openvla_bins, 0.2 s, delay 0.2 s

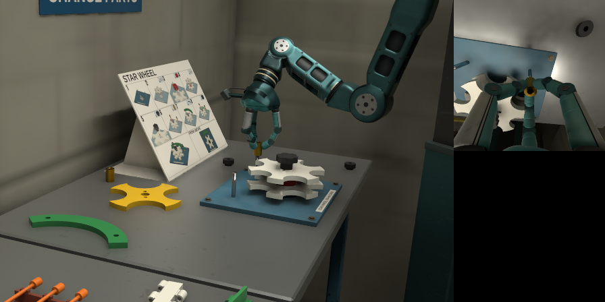R 79 -20 1538, -5 96 27, 68 -16 72, 14, tips 0 -13 151, 14 8 151, -15 9 151. Base. Camera 485, 5 -96 -26

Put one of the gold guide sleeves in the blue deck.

128 131 129 128 128 128 42 128 128 128 128 128 128 128 128 127 128 128 128
